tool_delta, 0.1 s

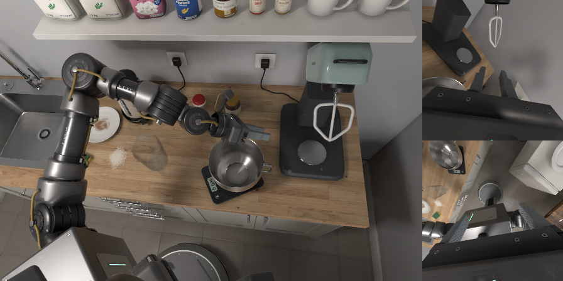R -67 367 -50, 0 100 0, 61 0 -80, 110. L 69 680 349, 88 48 0, 31 -55 -77, 31. Camera 1956, -11 89 44, 99 12 0

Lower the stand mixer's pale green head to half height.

R500500500 L552516517502511462500
